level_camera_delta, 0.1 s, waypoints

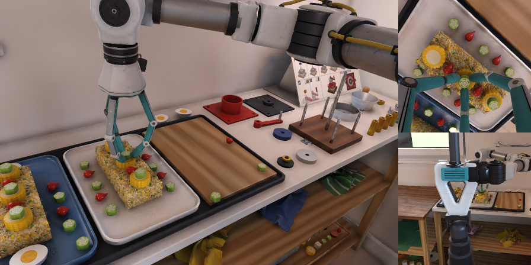R -123 379 529, 0 100 0, 70 0 -71, 19, tips 0 -16 199, 14 8 200, -14 8 200. Camera 458, 4 51 86, 100 -9 0

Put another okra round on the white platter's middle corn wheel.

R500499499500500500503t500498500i501500500m498501500
